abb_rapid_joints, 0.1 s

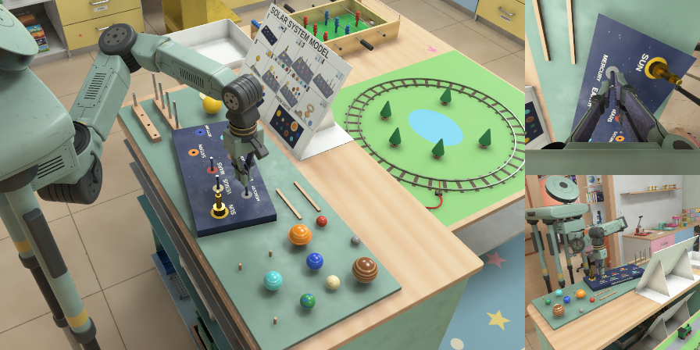R joints -42 108 79 121 69 90 14, 591 -149 101, 0 0 -100, -100 9 0, 6. Torso joints 580. Base. Camera -17 -914 1029, 48 55 -69, 75 -66 0
MoveAbsJ [-41.8,108.4,79.2,121.1,68.8,89.6,14.2], vmax, fine, tool0;
g_MoveTo 6.4;
Set_torso [580.5];
Set_base [0.0,0.0,0.0];

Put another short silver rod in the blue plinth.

MoveAbsJ [-41.7,108.0,79.8,121.4,69.4,89.2,14.1], vmax, fine, tool0;
g_MoveTo 0.0;
